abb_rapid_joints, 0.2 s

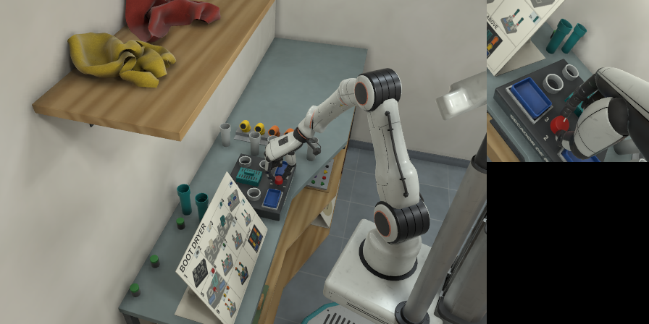R joints 37 31 111 45 49 -131, 557 -212 99, 0 -1 -100, 82 58 0, 11, tips 21 44 176, 28 89 178, 10 64 89, -15 61 79, -31 59 72. Torso joints 584. Base. Camera -11 868 1283, 42 -61 -67, -84 -55 -2
MoveAbsJ [37.3,30.8,110.5,45.1,49.1,-131.2], vmax, fine, tool0;
g_MoveTo 11.5;
Set_thumb [21.0,44.1,176.1];
Set_index [28.1,89.2,178.3];
Set_middle [9.6,64.5,88.8];
Set_ring [-14.7,61.2,79.4];
Set_little [-31.3,59.3,71.9];
Set_torso [583.7];
Set_base [0.0,0.0,0.0];

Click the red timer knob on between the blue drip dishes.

MoveAbsJ [37.3,30.8,110.5,45.0,49.1,-130.9], vmax, fine, tool0;
g_MoveTo 0.0;
Set_thumb [28.0,77.1,164.1];
Set_index [27.8,55.6,163.9];
Set_ring [-15.1,61.7,79.0];
Set_little [-30.6,59.2,71.9];
Set_base [-0.1,0.1,0.0];
